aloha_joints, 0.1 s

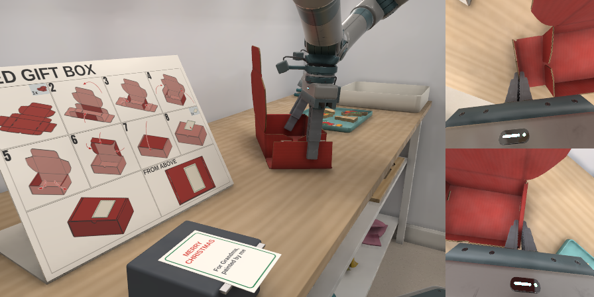R joints 58 34 -102 100 31 -53 63, 595 -117 35, 41 19 -89, 43 -90 0, 9. L joints 65 35 -109 110 55 -68 112, 467 158 41, 4 1 -100, 43 -90 1, 2. Torso joints 846. Base. Camera 298 1039 315, 39 -87 -29, -91 -41 0
[1.136, 0.603, -1.909, 1.912, 0.952, -1.188, 1.951, 0.02, 1.018, 0.600, -1.773, 1.751, 0.534, -0.921, 1.095, 0.07, 0.846, 0.000, 0.000, 0.000]

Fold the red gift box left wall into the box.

[1.162, 0.568, -1.908, 1.905, 1.005, -1.255, 1.956, 0.00, 1.012, 0.599, -1.775, 1.741, 0.529, -0.914, 1.096, 0.00, 0.846, 0.000, 0.000, 0.000]
